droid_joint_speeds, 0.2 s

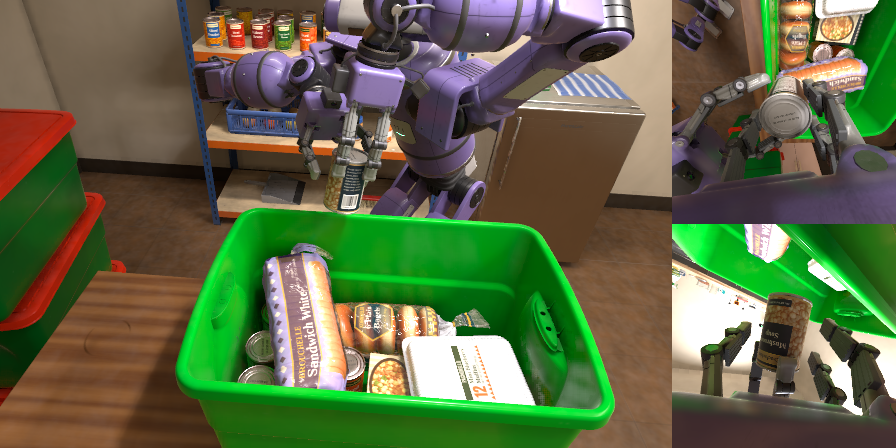R joints 110 47 -55 128 -131 52 -140, 497 229 426, 38 86 -35, -93 34 -17, 92. L joints 30 136 21 106 134 -81 4, 498 253 462, 17 -8 -98, 51 86 2, 63. Torso joints 364. Camera 980 761 849, -53 -59 -61, -76 65 3

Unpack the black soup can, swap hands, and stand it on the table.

[0.02, -0.23, -0.10, -0.26, -0.07, -0.06, -0.06, 0.28, 0.00, -0.01, -0.01, 0.00, 0.00, 0.00, 0.00, 0.58, 0.000]
